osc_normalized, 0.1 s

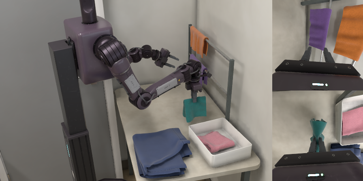R 555 -147 162, 3 0 -100, -20 -98 0, 8. L 614 158 266, 85 -17 -50, 49 -10 87, 43. Base. Camera -344 -1450 1081, 34 81 -47, 91 -42 -7

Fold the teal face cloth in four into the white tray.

[0.007, -0.034, -0.005, -0.001, -0.019, -0.001, 0.92, 0.000, 0.000, 0.000, 0.000, 0.000, 0.000, 0.22, 0.000, 0.000, 0.000]
